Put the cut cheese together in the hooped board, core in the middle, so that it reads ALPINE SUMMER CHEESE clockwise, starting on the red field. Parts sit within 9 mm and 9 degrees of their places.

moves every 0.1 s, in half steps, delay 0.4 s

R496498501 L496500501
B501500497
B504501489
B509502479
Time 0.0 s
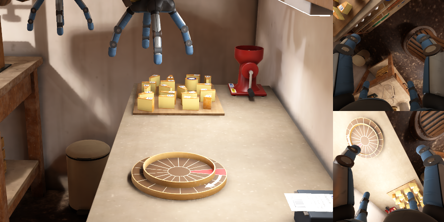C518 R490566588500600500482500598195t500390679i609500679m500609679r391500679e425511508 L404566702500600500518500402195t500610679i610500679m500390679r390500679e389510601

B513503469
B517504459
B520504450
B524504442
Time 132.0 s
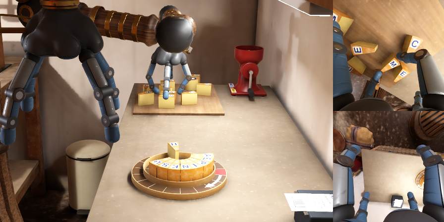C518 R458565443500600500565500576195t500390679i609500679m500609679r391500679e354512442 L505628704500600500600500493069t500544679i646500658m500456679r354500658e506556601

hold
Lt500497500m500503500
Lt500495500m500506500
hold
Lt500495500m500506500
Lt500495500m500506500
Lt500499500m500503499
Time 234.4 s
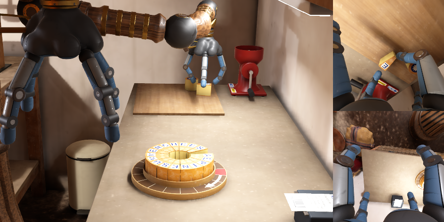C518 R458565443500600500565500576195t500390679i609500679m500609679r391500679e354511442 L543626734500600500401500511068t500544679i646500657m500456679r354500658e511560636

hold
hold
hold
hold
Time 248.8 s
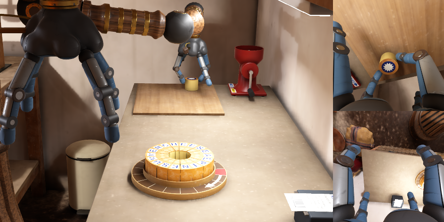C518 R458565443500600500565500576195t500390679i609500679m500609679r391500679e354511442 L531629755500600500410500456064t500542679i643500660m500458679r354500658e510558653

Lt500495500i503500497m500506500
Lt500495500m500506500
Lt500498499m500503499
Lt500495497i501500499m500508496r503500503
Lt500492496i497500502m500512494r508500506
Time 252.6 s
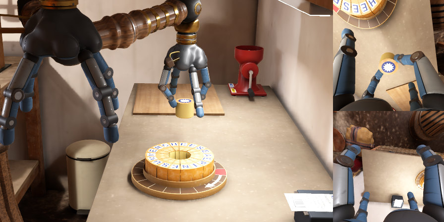C518 R457566442500600500565500576195t500390679i609500679m500609679r391500679e354511442 L515608598500600501405500470050t500535679i625500673m500465679r384500677e437550530

L487500378497504499500e437502489
L489498384e451498493
L491504396498504501500e460498494
L493510422
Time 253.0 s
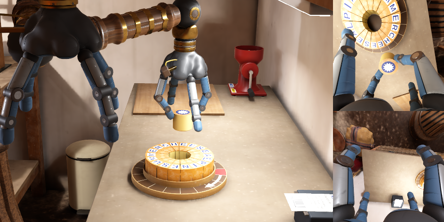C518 R457566442500600500565500576195t500390679i609500679m500609679r391500679e354511441 L512608566500600501404500472050t500535679i626500673m500465679r384500677e419550526

L496518457
L499518485
L500508500
hold
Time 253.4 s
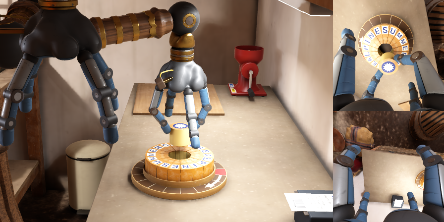C518 R457566442500600500565500576195t500390679i609500679m500609679r391500679e354511442 L510610547500600502403500475050t500535679i626500673m500465679r384500677e409550524

hold
hold
hold
L502500506
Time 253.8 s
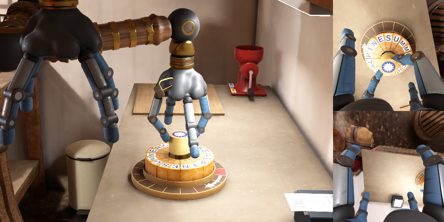C518 R458566443500600500565500576195t500390679i609500679m500609679r391500679e354511442 L510612544500600501403500475050t500535679i626500673m500465679r384500677e408552524

hold
hold
L499498504
hold
hold
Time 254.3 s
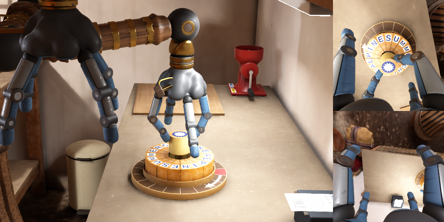C518 R457566442500600500565500576195t500390679i609500679m500609679r391500679e354511442 L510613544500600501403500475050t500535679i626500673m500465679r384500677e408552524

L501500502
L499504503
L499508504
L499510504
L499510504
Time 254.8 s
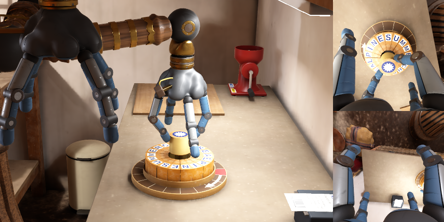C518 R457566442500600500565500576195t500390679i609500679m500609679r391500679e354511442 L510613545500600500403500475050t500535679i626500673m500465679r384500677e408552524

L499510503
L499510503
L501508502
L501508502
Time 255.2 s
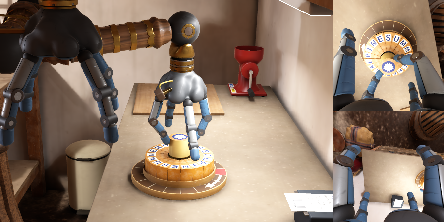C518 R457566442500600500565500576195t500390679i609500679m500609679r391500679e354511442 L510615545500600500403500475050t500535679i626500673m500465679r384500677e408553524

L499510504
L499510504
L499508503
L499508503
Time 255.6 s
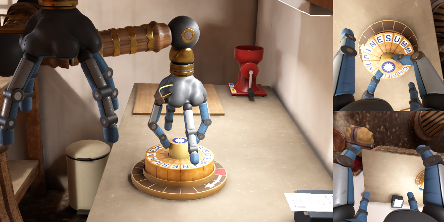C518 R457566442500600500565500576195t500390679i609500679m500609679r391500679e354511442 L510617545500600501403500475050t500535679i626500673m500465679r384500677e408555525

L499510503
L501510502
L501508502e509498501
L499506504
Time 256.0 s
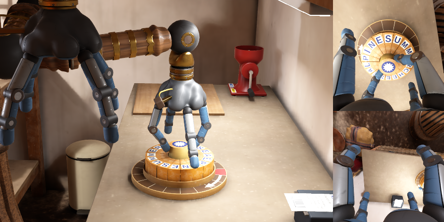C518 R457566442500600500565500576195t500390679i609500679m500609679r391500679e354511442 L510620545500600501403500475050t500535679i626500673m500465679r384500677e408556525

hold
hold
hold
L501500502t500494498i502500499m500508497
